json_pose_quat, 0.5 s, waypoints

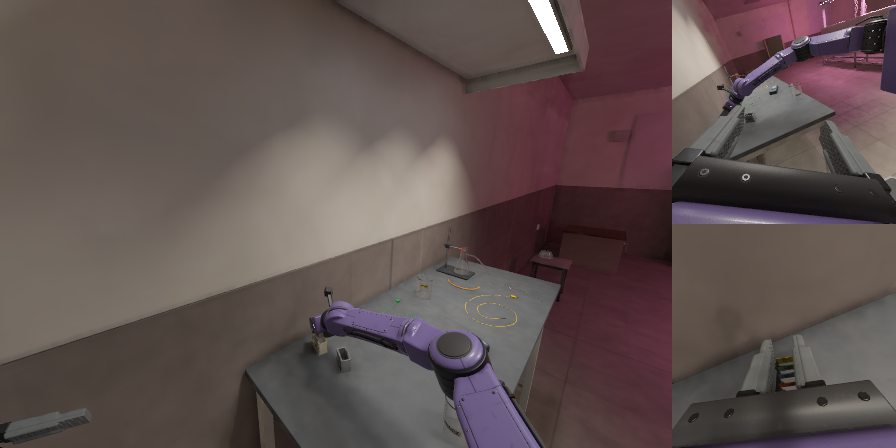R 765 -495 953, 81 -16 -56, -19 -98 0, 24. L 517 58 1124, -25 -97 -7, -86 26 -43, 94. Base. Camera 123 -59 1486, 76 -61 -23, -63 -78 0
{"right": {"position": [0.765, -0.495, 0.953], "rotation": [0.046, 0.880, -0.086, 0.465], "gripper": 0.024}, "left": {"position": [0.517, 0.058, 1.124], "rotation": [0.433, 0.307, -0.664, 0.527], "gripper": 0.094}, "base": [0.000, 0.000, 0.000]}

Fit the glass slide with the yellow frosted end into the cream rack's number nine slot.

{"right": {"position": [0.765, -0.495, 0.951], "rotation": [0.046, 0.880, -0.086, 0.464], "gripper": 0.039}, "base": [0.000, 0.000, -0.001]}
